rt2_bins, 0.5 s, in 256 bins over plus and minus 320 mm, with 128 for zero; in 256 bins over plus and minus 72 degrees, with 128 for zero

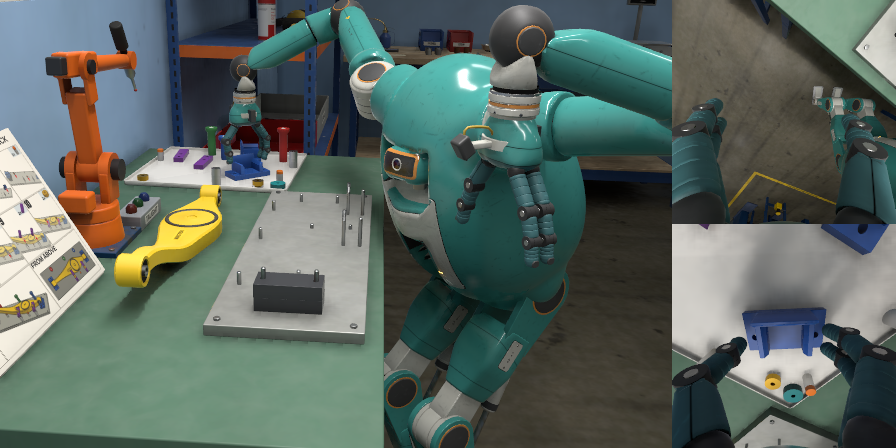R 249 -642 859, -1 1 -100, -98 -18 1, 83, tips 0 -51 145, 12 49 147, -12 50 147. L 300 466 1034, -1 -1 -100, 0 -100 1, 126, tips 0 75 145, 12 -74 147, -12 -74 147. Base. Camera 843 1087 1330, -42 -84 -34, -90 44 3

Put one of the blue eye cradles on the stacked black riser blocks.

0 128 128 123 128 128 128 90 128 129 128 128 127 128 128 127 128 128 128 128 128 128 128 0 128 128 128 128 128 128 128 128 128 128 128 128
